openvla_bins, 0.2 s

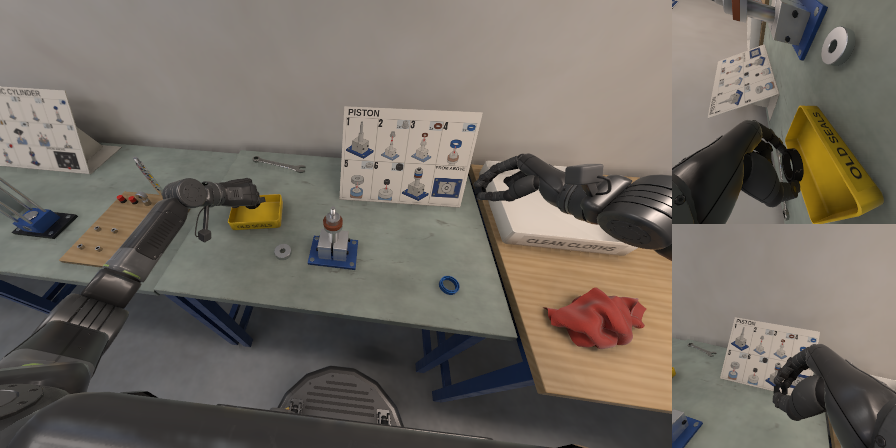R 301 -70 502, -49 23 84, 19 -91 36, 11, tips 15 34 124, 24 57 126, 6 61 126, -10 43 56, -22 42 51. L -266 -74 778, -11 -4 99, -99 13 -10, 28, tips 15 -17 124, 16 -76 125, 6 -44 63, -10 -42 56, -22 -41 51. Base. Head 6 50. Camera 639, 0 -63 -78

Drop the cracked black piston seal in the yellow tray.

128 128 128 128 128 128 0 128 128 128 128 128 128 128 128 128 128 128 128 128 128 128 128 134 135 128 128 128 34 128 128 128 128 128 128 128 128 128 128 128 128 128 128 128 128 128 128 128 128
